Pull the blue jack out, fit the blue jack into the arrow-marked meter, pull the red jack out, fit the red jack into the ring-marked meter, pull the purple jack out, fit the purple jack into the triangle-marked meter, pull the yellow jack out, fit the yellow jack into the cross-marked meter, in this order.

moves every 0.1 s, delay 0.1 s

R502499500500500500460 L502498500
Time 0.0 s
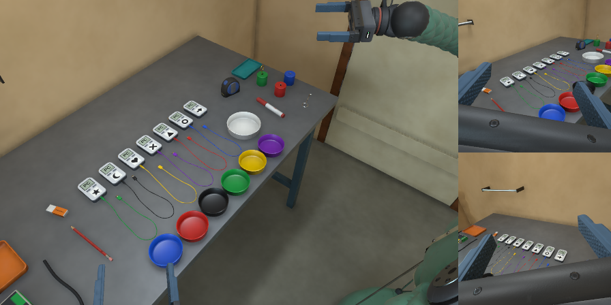C549 R554610455401507512511490599110e707659505 L457654314479507598592534517110e532756278

R498502500500501499460
R493508501499502498460
R483519502497504497460
R474531504496506495460
R467538504496507493462
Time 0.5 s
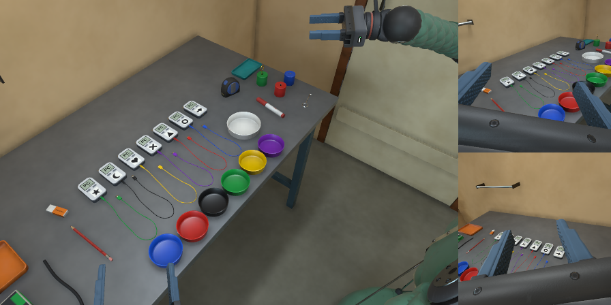C549 R547618456402512517516493598037e699663505 L458653314479507597592534517110e532756278

R464540505495509492500
R462543505495509491500
R463543505495509491500e455519493
R464544505495509491500
R464543505495509492500
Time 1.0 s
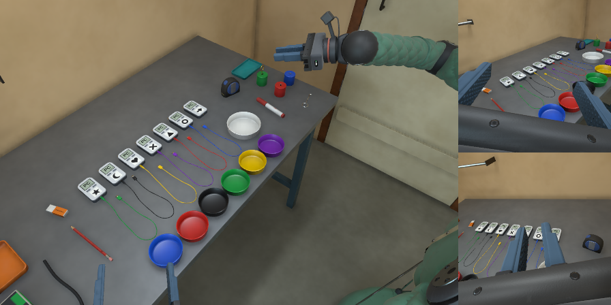C549 R527641459409529529530498595020e677671503 L457654314479507597592534517110e532756278

R463544505495509492500
R463544504495509491500 L501498500
R463543504495509491500
R463543504495509491500
R464543504495509492500e457517482
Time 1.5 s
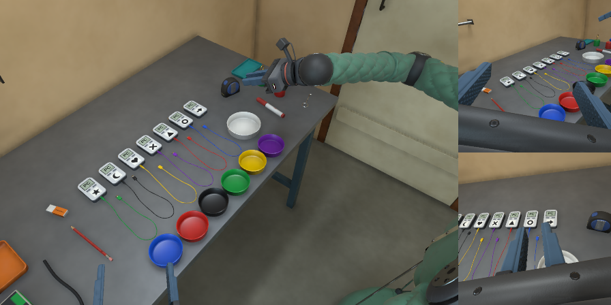C549 R506664461420546539544500590020e656677497 L457654314479507597592534517110e532756278

R464542504495509492500
R466541505494510491500
R468539505494511490500
R470538505494510491500
R471535505496507494500
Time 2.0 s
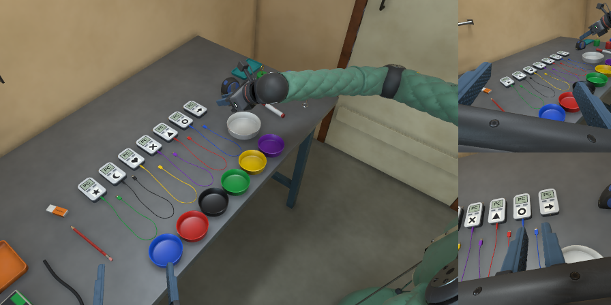C549 R488686464437562547559500580020e635683487 L457654314479507597592534517110e531756278

R472534506498503497500
R472533507
R472533508
R473532509
R477527507
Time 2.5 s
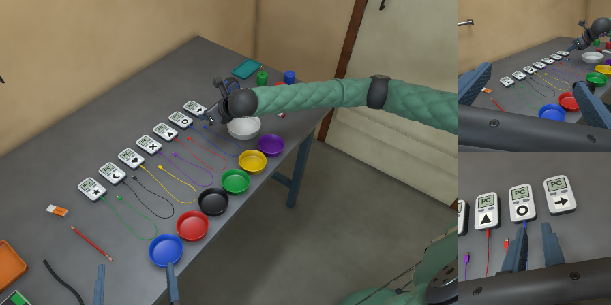C549 R473705468440565547562500579020e625688479 L457654314479507597592534517110e531756278

R484519505
R492509503
R498502502
hold
hold
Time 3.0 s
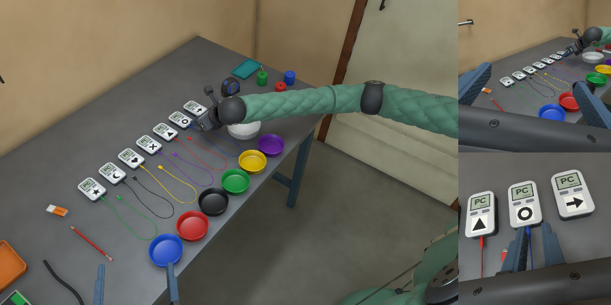C549 R468711469440564547562500579020e622689476 L457653314479507597592534517110e531756278

hold
hold
hold
R502496499
R503496499
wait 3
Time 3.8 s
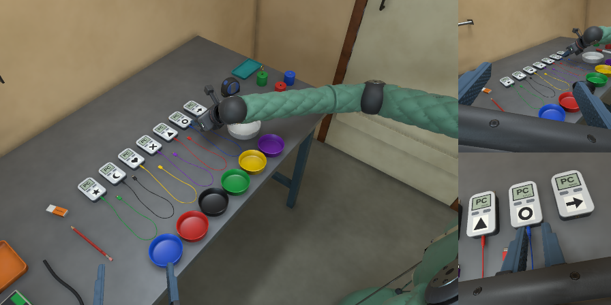C549 R468710469440564547562500579020e623689476 L457654314479507597592534517110e531756278

R501498500
Re495488502
Re495477506
Re495474507
hold
hold
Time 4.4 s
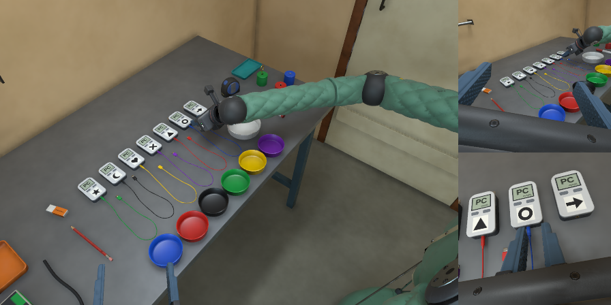C549 R468710469440564547562500579020e622681480 L457654314479507597592534517110e531756278

hold
hold
R497503498
R492507497
R491509497500501500500
R493509499
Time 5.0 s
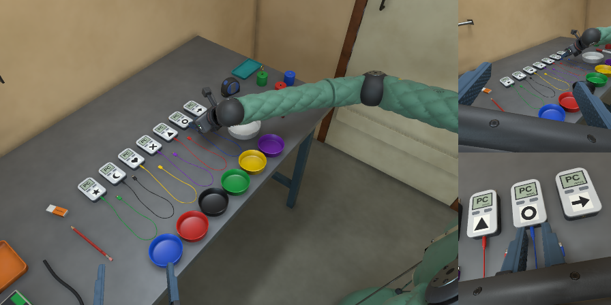C549 R465713468440564547562500579020e620682478 L457654314479507597592534517110e531756278

R496509500500500500500
R498507501
R500503502
hold
hold
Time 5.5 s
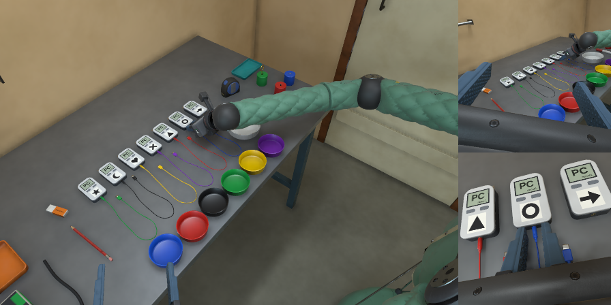C549 R463717469440564547562500579020e619683476 L457654314479507597592534517110e531756278

hold
R501498500500500500480
hold
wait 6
R504497497
R507497495
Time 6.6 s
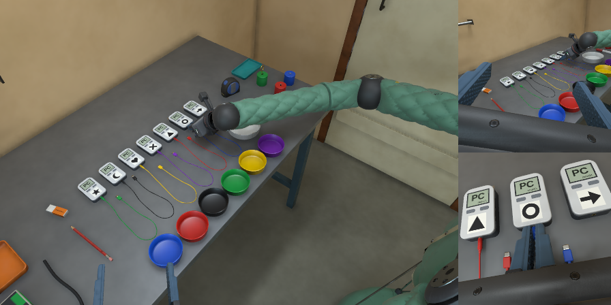C549 R463717469440565547562500579005e619683476 L457654314479507597592534517110e531756278

R511497492
R513497491
R511496492
R509496495
R510492503
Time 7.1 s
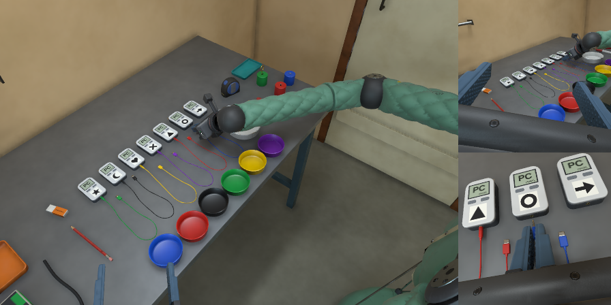C549 R468716465440564547562500579005e622684478 L458653314479507597592534517110e531756278

R514488514
R520489525 L502498500
R523494530
R520502531
R513508524
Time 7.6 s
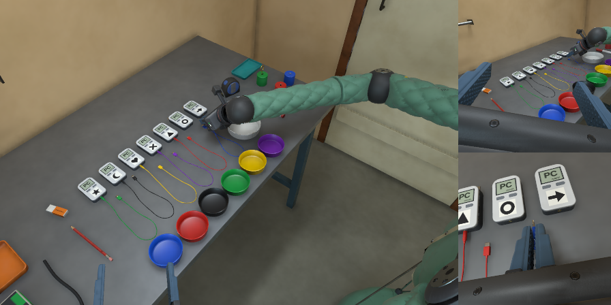C549 R476713476440564547562500579005e632682485 L458653314479507597592534517110e531756278

R507509515
R504507508
hold
hold
hold
